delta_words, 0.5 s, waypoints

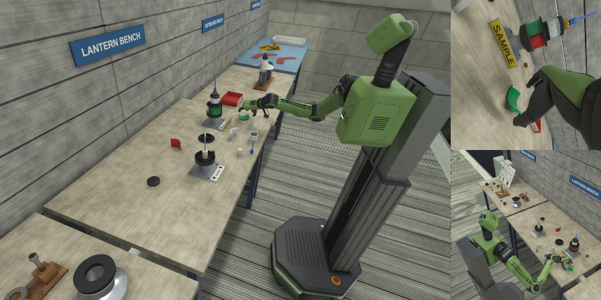R 173 726 1383, -4 80 60, -97 -18 17, 53, tips 15 0 124, 15 93 125, 6 44 74, -10 41 66. Base. Camera 778, 3 59 80, 100 -5 0

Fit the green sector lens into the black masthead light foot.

R left 10 up 2 away 12 tipaway 10 ccw 9 tipright 10 open 1t500500500i500500500m500500500r500500500
